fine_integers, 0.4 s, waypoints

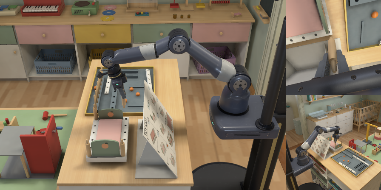R 629 -13 201, -26 -3 -97, 8 -100 1, 19. Base. Camera 509 1391 1196, 1 -81 -58, -100 0 -2
62922,-1285,20088,30929,1195,-4093,1890,0,0,0

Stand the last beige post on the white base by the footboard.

62462,-406,14200,31097,-159,-4260,0,4,-11,-1
